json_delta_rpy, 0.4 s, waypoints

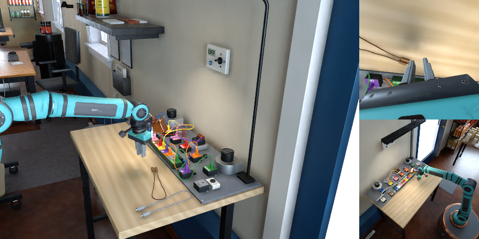R 761 -194 82, 8 1 -100, -3 100 1, 21. Camera -128 -1201 802, 70 61 -38, 66 -75 2

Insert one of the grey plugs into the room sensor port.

{"arm": {"position": {"x": -105.8, "y": -137.5, "z": -16.3}, "rotation": {"roll": -1.0, "pitch": 22.7, "yaw": -10.8}}}
